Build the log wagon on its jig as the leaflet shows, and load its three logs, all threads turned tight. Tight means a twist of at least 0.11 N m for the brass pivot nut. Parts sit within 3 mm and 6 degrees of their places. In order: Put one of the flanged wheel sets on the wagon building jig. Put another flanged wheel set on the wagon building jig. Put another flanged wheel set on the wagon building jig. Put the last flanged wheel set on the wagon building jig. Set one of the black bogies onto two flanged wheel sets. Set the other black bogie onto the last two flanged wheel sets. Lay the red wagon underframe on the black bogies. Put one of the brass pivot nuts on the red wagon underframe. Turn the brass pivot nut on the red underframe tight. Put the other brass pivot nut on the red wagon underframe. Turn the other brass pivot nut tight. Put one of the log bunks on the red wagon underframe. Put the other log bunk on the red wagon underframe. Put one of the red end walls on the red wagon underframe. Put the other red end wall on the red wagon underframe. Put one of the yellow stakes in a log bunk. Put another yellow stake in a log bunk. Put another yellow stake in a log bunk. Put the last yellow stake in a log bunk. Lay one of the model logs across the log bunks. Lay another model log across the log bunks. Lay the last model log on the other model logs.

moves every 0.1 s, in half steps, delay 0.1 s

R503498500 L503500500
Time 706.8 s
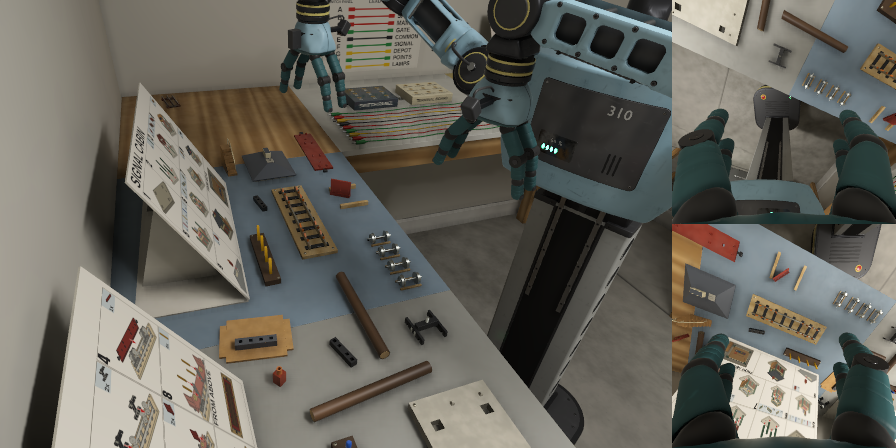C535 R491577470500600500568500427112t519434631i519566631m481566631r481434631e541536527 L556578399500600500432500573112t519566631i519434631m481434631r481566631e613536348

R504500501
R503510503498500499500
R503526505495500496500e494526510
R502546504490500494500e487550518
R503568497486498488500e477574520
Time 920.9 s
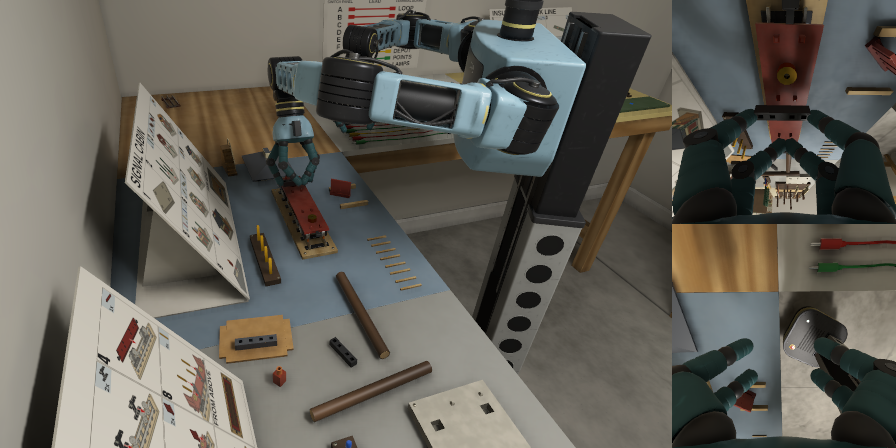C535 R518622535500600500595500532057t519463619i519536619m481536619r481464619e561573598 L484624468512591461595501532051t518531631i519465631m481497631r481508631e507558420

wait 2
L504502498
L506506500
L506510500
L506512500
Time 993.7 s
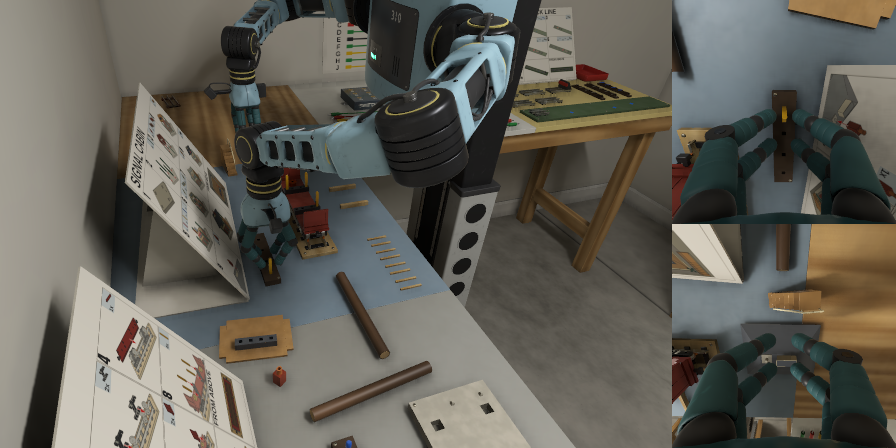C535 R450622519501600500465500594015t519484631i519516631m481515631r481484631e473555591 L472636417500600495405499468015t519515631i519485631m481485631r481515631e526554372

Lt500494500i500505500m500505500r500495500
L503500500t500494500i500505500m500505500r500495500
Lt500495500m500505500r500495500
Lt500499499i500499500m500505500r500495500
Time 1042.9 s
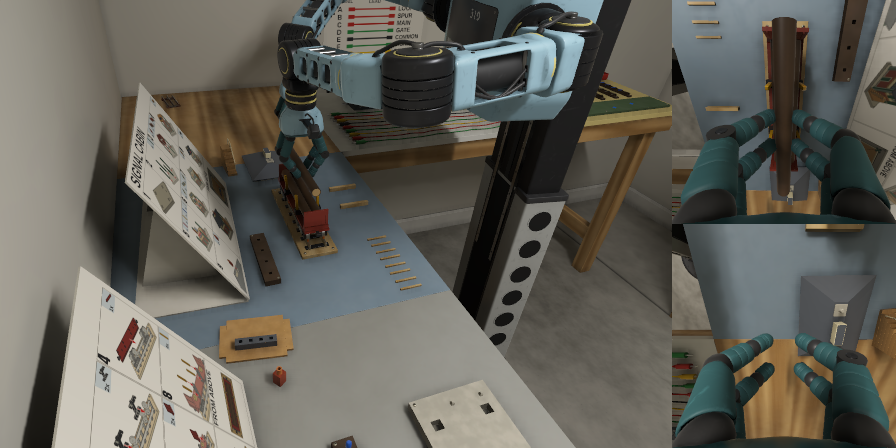C535 R481622532500600500406500467022t519481631i519519631m481519631r481481631e518537592 L487613462501600499405500468013t519514630i519485631m481485631r481514631e528548399

hold
L503502500
L506504502
L507508501
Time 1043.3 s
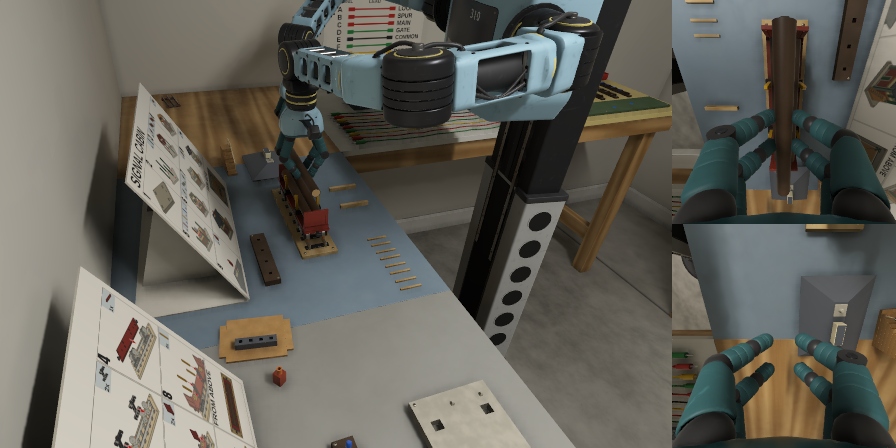C535 R481622532500600500406500467022t519481631i519519631m481519631r481481631e518537592 L486614462500600500405500468013t519514630i519485631m481485631r481514631e528548398

L506510502
L504512501
L503514500
L503514500
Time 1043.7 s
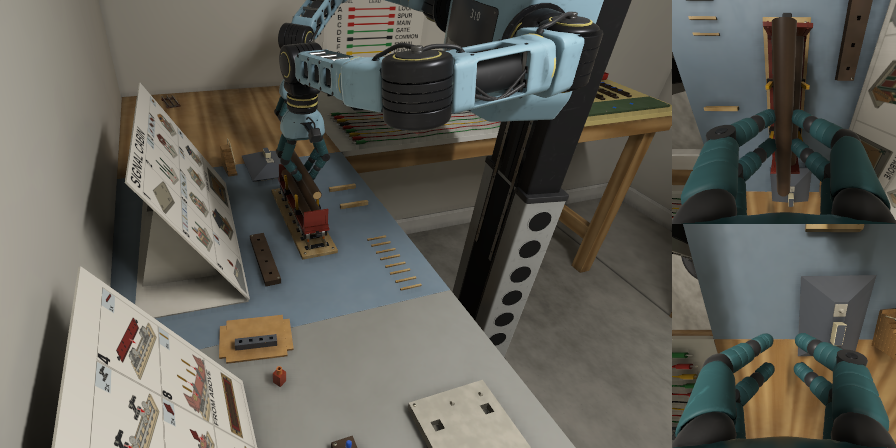C535 R481622532500600500406500467022t519481631i519519631m481519631r481481631e518537592 L487615462500600500405500468013t519514630i519485631m481485631r481514631e528549399

L504514498
L503514500
L501514498
L501514498
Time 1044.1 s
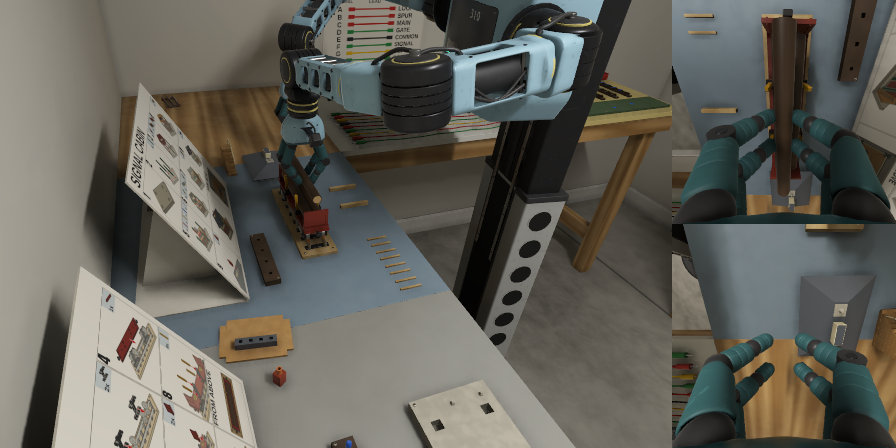C535 R481622532500600500406500467022t519481631i519519631m481519631r481481631e518537592 L487618463500600500405500468013t519514630i519485631m481485631r481514631e528550399

L503514497
L504514498
L504514498
L503514500
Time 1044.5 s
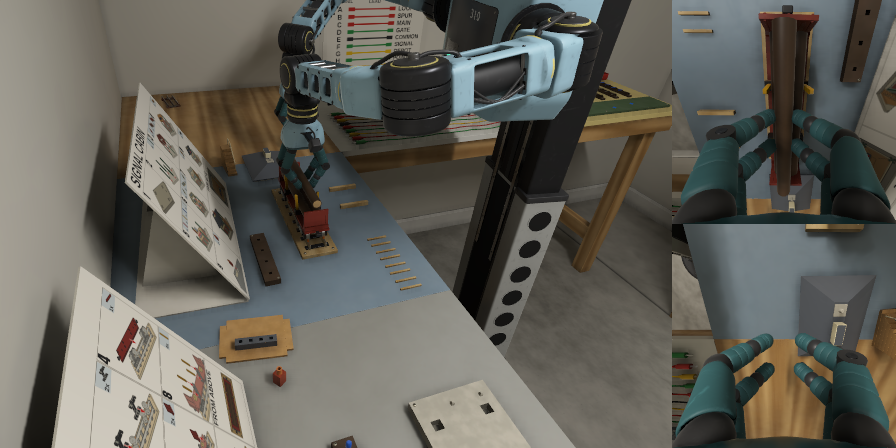C535 R481622532500600500406500467022t519481631i519519631m481519631r481481631e518537592 L487620462500600500405500468013t519514630i519485631m481485631r481514631e528551399

L501514498
L501512498
L501510498
L503508500
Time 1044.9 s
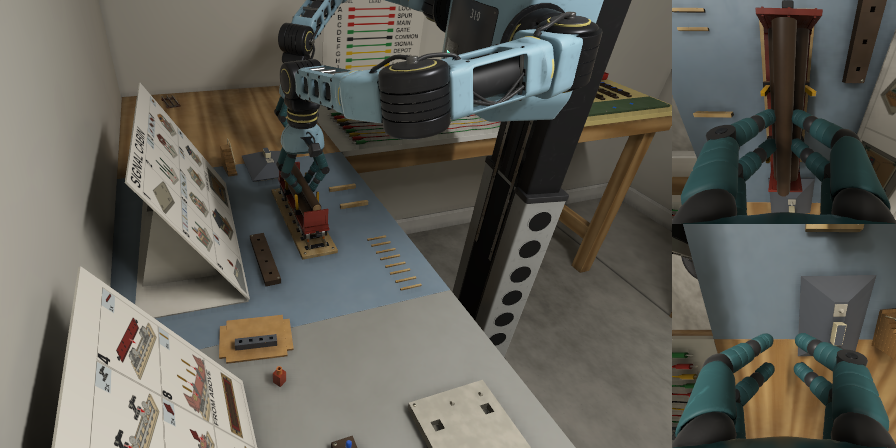C535 R481622532500600500406500467022t519481631i519519631m481519631r481481631e518537592 L487623462500600500405500468013t519514630i519485631m481485631r481514631e528552399

L503508500
L504506498t500490497i500518492m500518492
L503498500
hold
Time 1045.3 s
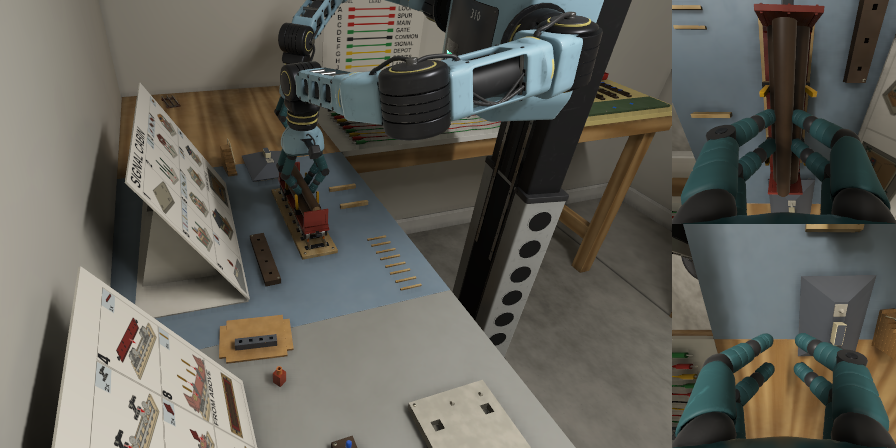C535 R481622532500600500406500467022t519481631i519519631m481519631r481481631e518537592 L487624463500600500405500468013t519514631i519485631m481485631r481514631e528553400

L501498498
hold
hold
hold
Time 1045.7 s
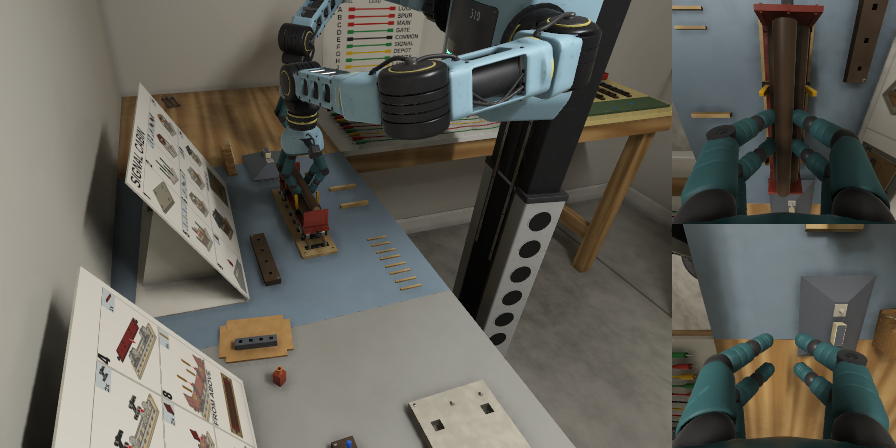C535 R481622532500600500406500467022t519481631i519519631m481519631r481481631e518537592 L487623463500600500405500468013t519514631i519485631m481485631r481514631e528553400

L504498498
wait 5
L504498495
hold
hold
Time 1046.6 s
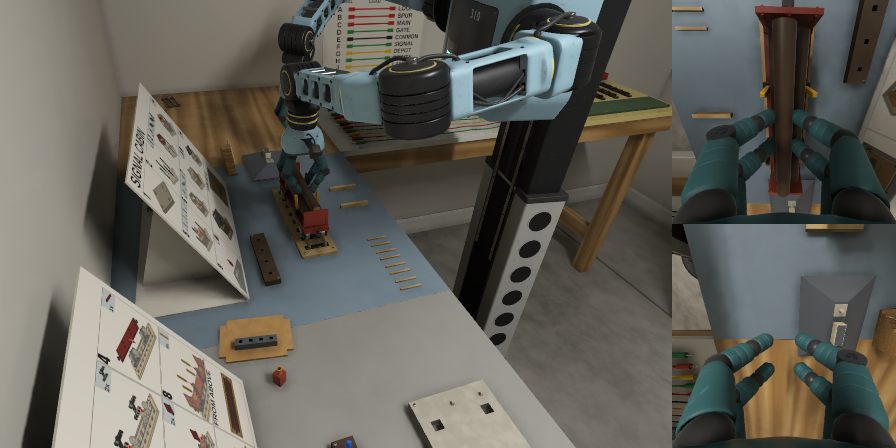C535 R481622532500600500406500467022t519481631i519519631m481519631r481481631e518537592 L487623462500600500405500468013t519514631i519485631m481485631r481514631e528553399

Lt500489496r500483493
L503498500
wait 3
L501502498
hold
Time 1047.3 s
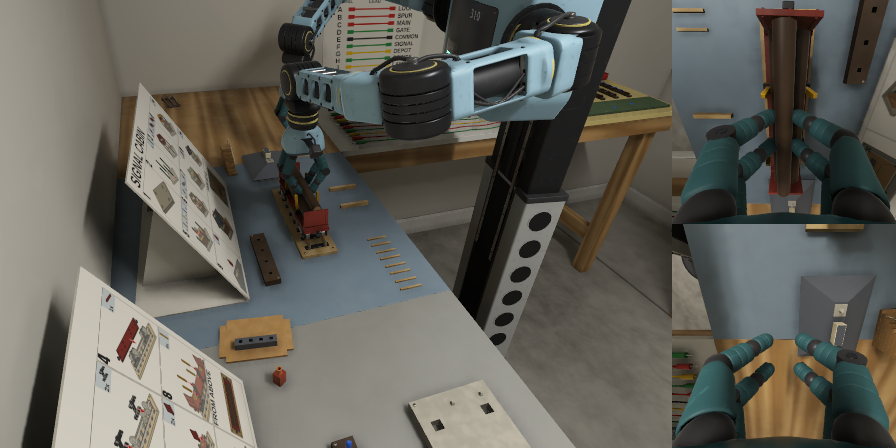C535 R481622532500600500406500467022t519481631i519519631m481519631r481481631e518537592 L487623462500600500405500468013t519514631i519485631m481485631r481515631e528553399

L503504500
L504504498
hold
L501498498
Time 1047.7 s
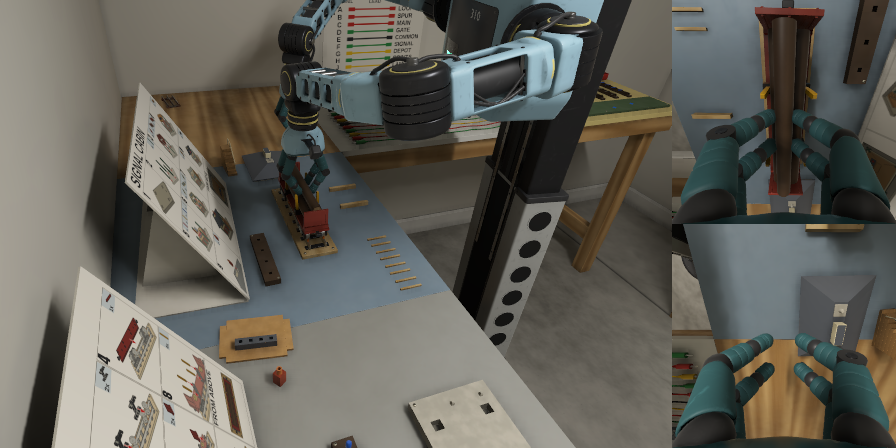C535 R481622532500600500406500467022t519481631i519519631m481519631r481481631e518537592 L487624462500600500405500468013t519514631i519485631m481485631r481515631e528553399

hold
hold
hold
hold
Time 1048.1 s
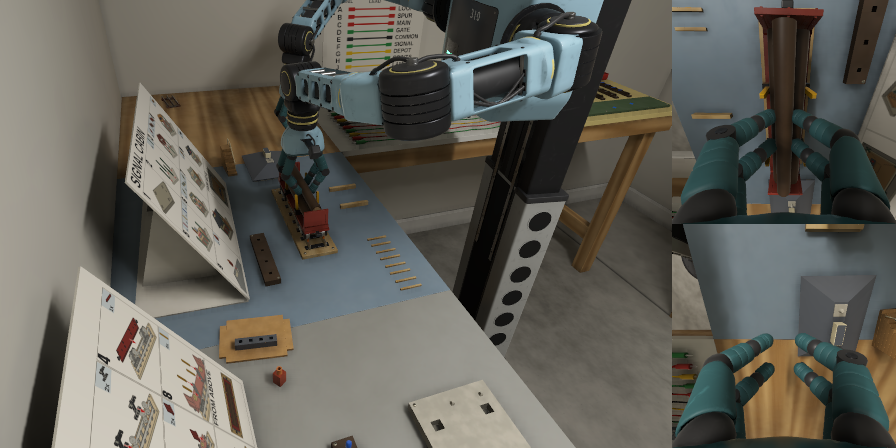C535 R481622532500600500406500467022t519481631i519519631m481519631r481481631e518537592 L487623462500600500405500468013t519514631i519485631m481485631r481515631e528553399

hold
L504500498t500494498i500510496m500510496r500491497
Lt500499500i500501500m500501500r500499500
Lt500502500i500498500m500498500r500502500
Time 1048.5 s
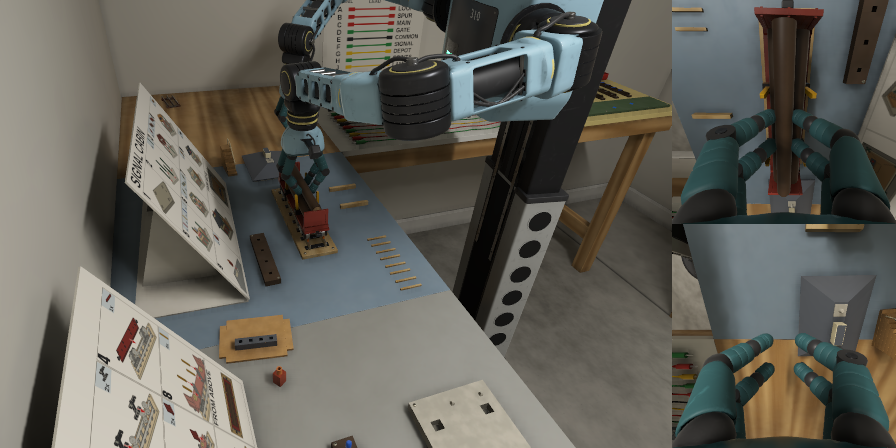C535 R481622532500600500406500467022t519481631i519519631m481519631r481481631e518537592 L487623462500600500405500468014t519515631i519485631m481485631r481515631e528553399

Lt500504500i500496500m500496500r500504500
Lt500505500i500496500m500496500r500504500
hold
Li500498500m500498500
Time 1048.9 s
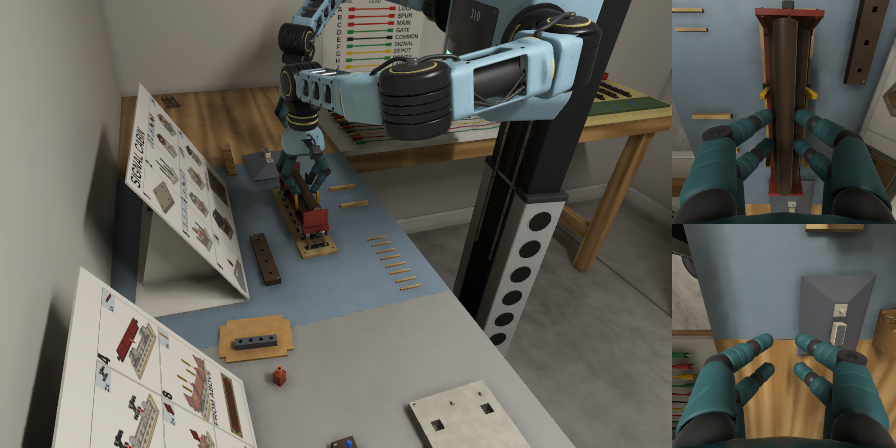C535 R481622532500600500406500467022t519481631i519519631m481519631r481481631e518537592 L487624462500600500405500468022t519519631i519481631m481481631r481519631e528553399

hold
L503498500
L503496500
L503490500
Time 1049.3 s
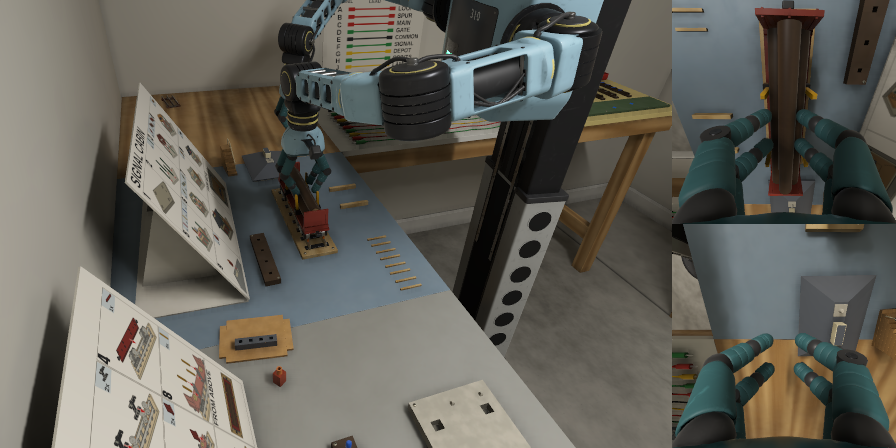C535 R481622532500600500406500467022t519481631i519519631m481519631r481481631e518537592 L487624462500600500405500468025t519521631i519480631m481480631r481520631e528553399

L503482500
L503468497t500510500i500490500m500490500r500510500
L505448497t500512500i500488500m500487500r500513500
L515426492i500489500
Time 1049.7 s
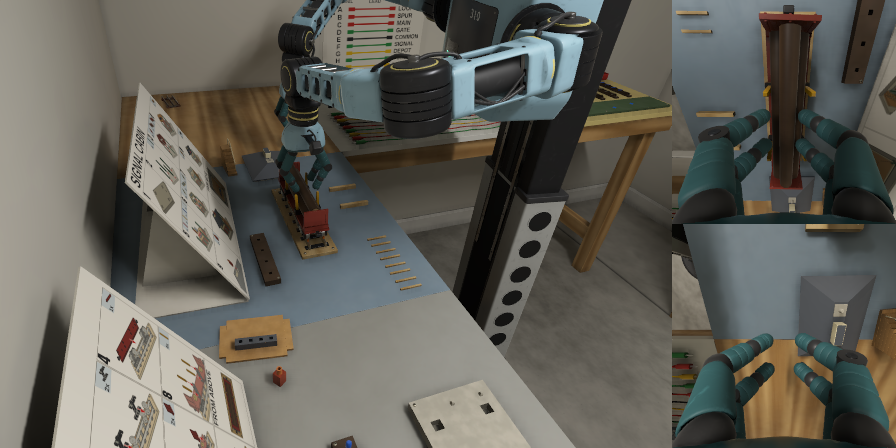C535 R481622532500600500406500467022t519481631i519519631m481519631r481481631e518537592 L487620462500600500405500468034t519525631i519476631m481476631r481524632e528552399

L537406482t500505500
L563398467
L592402452
L611418442
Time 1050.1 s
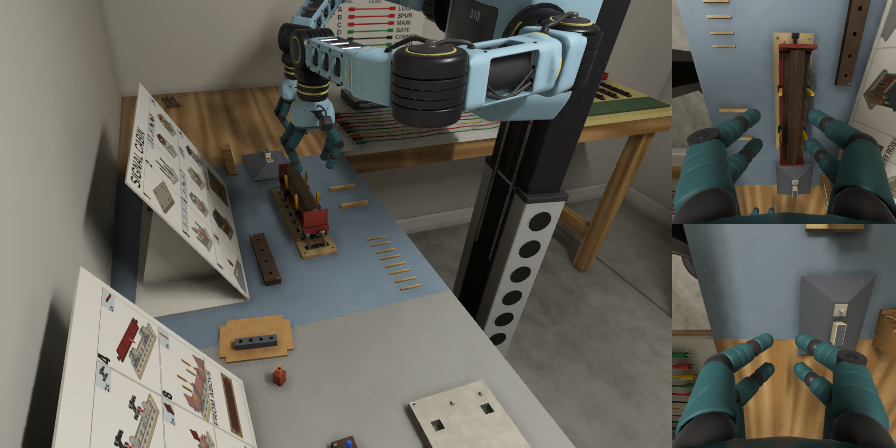C535 R480622532500600500406500467022t519481631i519519631m481519631r481481631e518537592 L493606459499600500405500468049t519533631i519468631m481467631r481533631e531546394

L616436439
L605454446
L586472455
L560484470
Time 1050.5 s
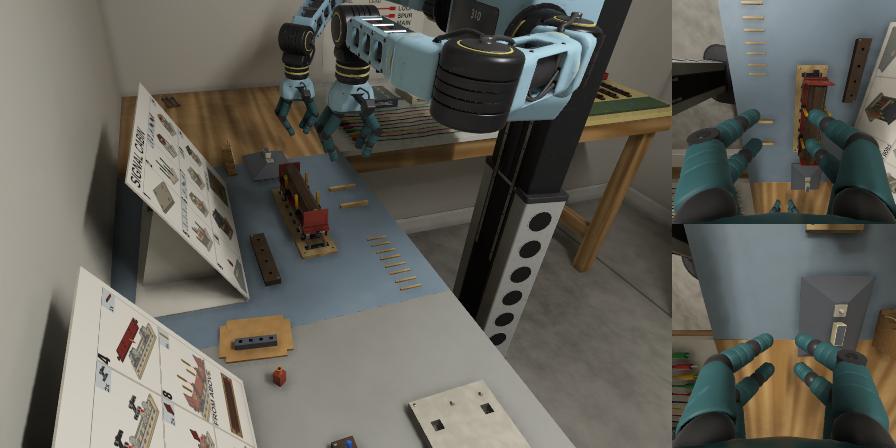C535 R481622532500600500406500467022t519481631i519519631m481519631r481481631e518537592 L510596450499600501405499468049t519533631i519467631m481467631r481533631e541541381

L534492482
L518496492
hold
hold
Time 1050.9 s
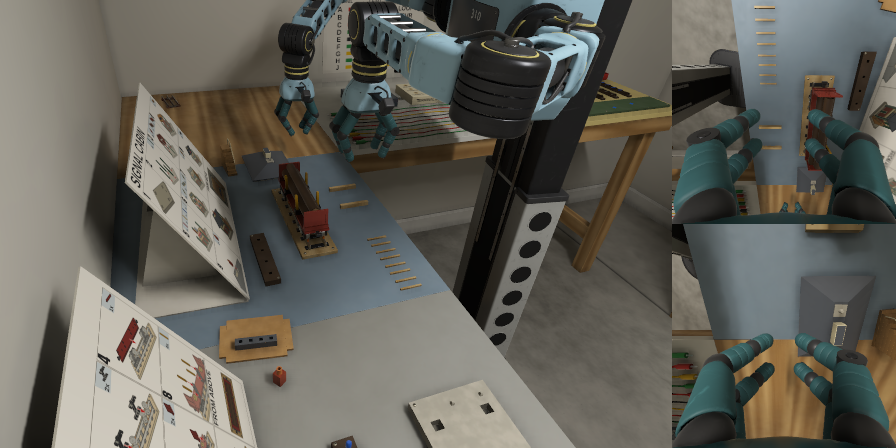C535 R481622532500600500406500467022t519481631i519519631m481519631r481481631e518537592 L516594447500600500405500468049t519533631i519467631m481467631r481533631e546541377

L503500500500500500500
Lt500505500i500495500m500496500r500504500
Lt500517500i500483500m500484500r500516500
Lt500528500i500472500m500472500r500528500
Lt500524500i500475500m500476500r500525500
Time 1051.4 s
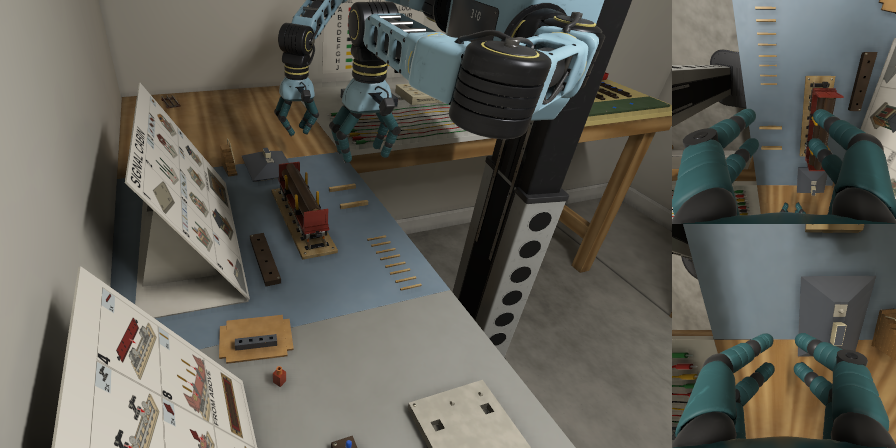C535 R481622532500600500406500467022t519481631i519519631m481519631r481481631e518537592 L516594447500600500405500468068t519543632i519459632m481459632r481541632e546541377

Li500481499m500480499r500519499
Lt500507499m500490499r500510499
hold
hold
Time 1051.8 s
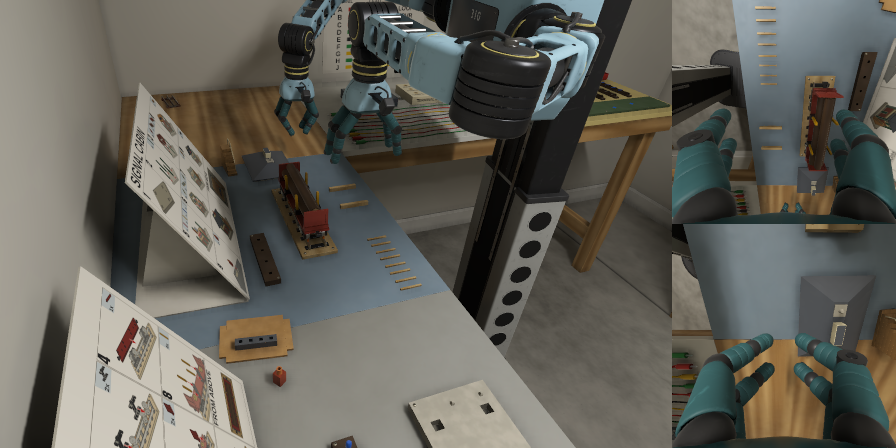C535 R481622532500600500406500467022t519481631i519519631m481519631r481481631e518537592 L516594447500600500405500468111t519563631i519436631m481436631r481564631e546541377

Lt500501500
hold
hold
hold
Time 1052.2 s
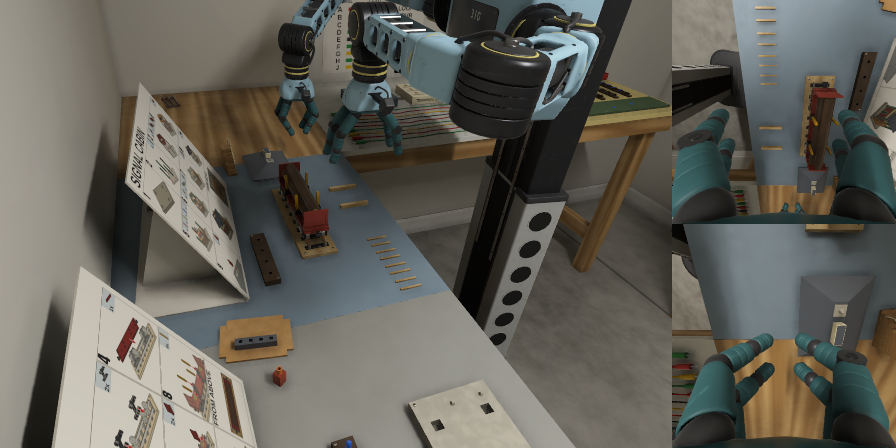C535 R481622532500600500406500467022t519481631i519519631m481519631r481481631e518537592 L516594447500600500405500468112t519565631i519435631m481435631r481565631e546541377

hold
hold
hold
hold
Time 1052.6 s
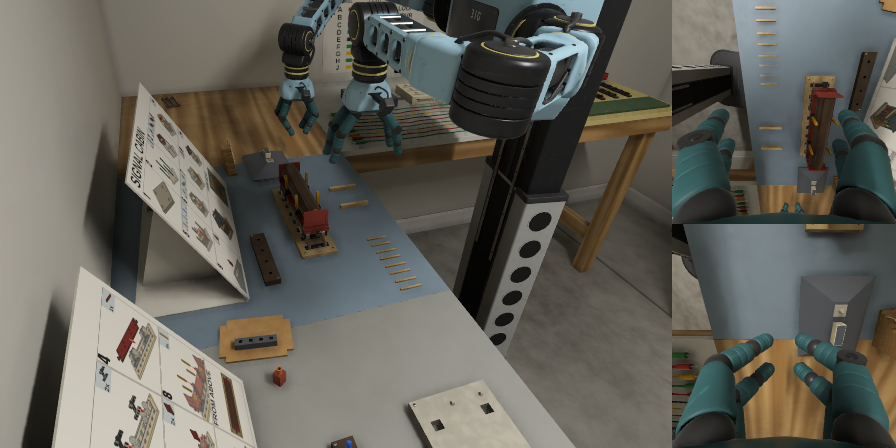C535 R481622532500600500406500467022t519481631i519519631m481519631r481481631e518537592 L516594447500600500405500468112t519565631i519435631m481435631r481565631e546541377

done
